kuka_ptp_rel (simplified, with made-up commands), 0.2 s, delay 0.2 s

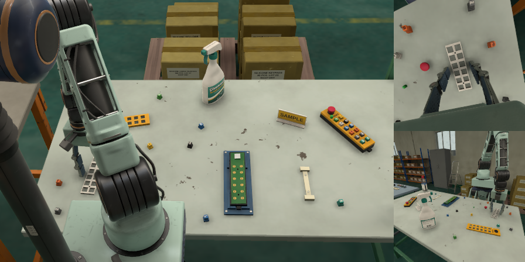R joints -26 37 3 124 6 26 29, 331 196 25, -14 1 -99, 10 100 0, 59. Torso joints 321. Base. Camera -488 -180 1085, 68 4 -73, 3 -100 -3

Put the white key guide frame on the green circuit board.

GRIP(37.0)
